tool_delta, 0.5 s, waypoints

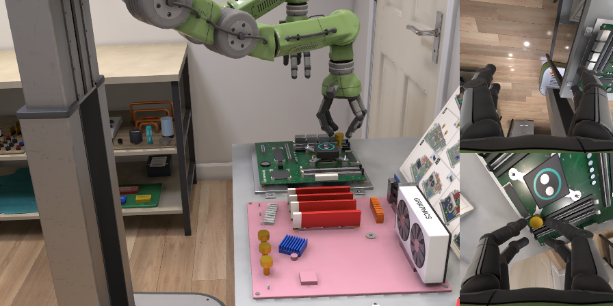R 261 517 1282, 4 100 -1, -89 4 45, 29, tips 18 -22 147, 18 23 146, -18 22 146, -18 -22 146. L 174 420 1534, 0 100 0, 6 0 -100, 126, tips 18 74 147, 18 -74 147, -18 -74 147, -18 74 147. Base. Camera 588, -2 41 91, 100 4 0

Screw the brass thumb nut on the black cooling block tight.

R512516499499497365501t500499500i500500500m500499500r500501500 L500500500500500500500 B500500500
